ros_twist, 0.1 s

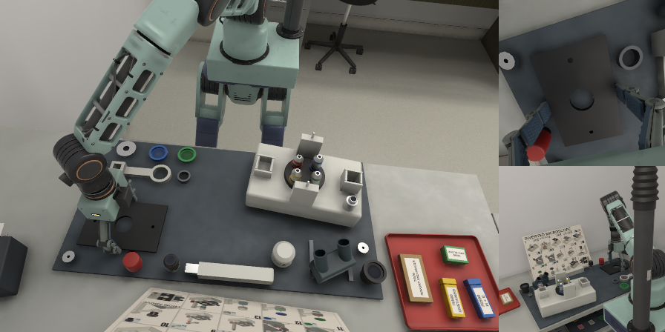R 564 -240 16, 0 0 -100, -100 -1 0, 123. Base. Camera 862 56 767, -56 -1 -83, -9 99 5

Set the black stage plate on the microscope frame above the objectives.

twist: {linear: {x: -0.006, y: 0.011, z: 0.053}, angular: {x: 0.01, y: 0.01, z: 0.04}}
gripper: {position: 0.110}
cmd_vel: {linear: {x: 0.000, y: 0.000}, angular: {z: 0.00}}
